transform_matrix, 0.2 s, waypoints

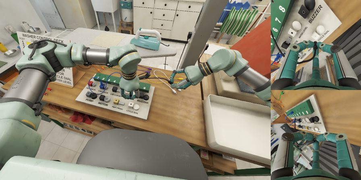R 502 -136 975, -1 69 -72, -87 -36 -33, 10, tips 0 -15 132, 9 6 131, -11 7 132. L 432 72 939, 0 0 -100, -50 -87 0, 7, tips 0 11 146, 12 -6 144, -9 -5 146. Base. Camera 103 8 1408, 62 7 -78, 12 -99 0
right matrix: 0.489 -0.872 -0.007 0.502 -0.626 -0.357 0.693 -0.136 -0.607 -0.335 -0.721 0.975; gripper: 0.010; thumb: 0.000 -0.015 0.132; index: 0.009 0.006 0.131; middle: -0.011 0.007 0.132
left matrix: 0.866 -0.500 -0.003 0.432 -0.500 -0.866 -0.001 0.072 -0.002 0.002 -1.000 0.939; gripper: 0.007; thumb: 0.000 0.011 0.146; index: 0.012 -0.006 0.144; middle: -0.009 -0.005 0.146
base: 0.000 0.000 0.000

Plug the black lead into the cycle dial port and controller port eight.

right matrix: 0.499 -0.867 -0.001 0.503 -0.615 -0.354 0.705 -0.134 -0.611 -0.351 -0.709 0.974; gripper: 0.000; thumb: 0.000 -0.011 0.129; index: 0.008 0.004 0.130; middle: -0.007 0.000 0.128
left matrix: 0.867 -0.499 -0.002 0.431 -0.499 -0.867 -0.001 0.072 -0.001 0.001 -1.000 0.928; gripper: 0.019; thumb: -0.001 -0.016 0.128; index: -0.010 0.009 0.127; middle: 0.017 0.018 0.121
